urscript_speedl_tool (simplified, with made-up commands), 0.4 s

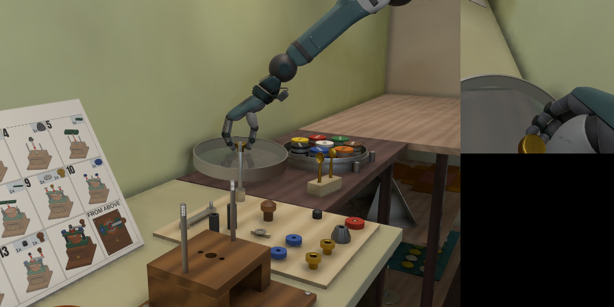R 26 308 1245, 0 100 0, -100 0 -1, 25, tips 16 26 124, 23 68 125, 6 65 126. Base. Camera 1250, 0 26 97, 100 1 0

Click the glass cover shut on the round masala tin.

speedl(in_tool([-0.064, -0.145, -0.112, 0.00, -0.02, 0.10]), a=5)
rq_move(229)
set_thumb([-0.002, 0.009, 0.000])
set_index([-0.002, -0.009, 0.000])
set_middle([0.000, -0.008, -0.002])
set_base([0.000, 0.000, 0.000])
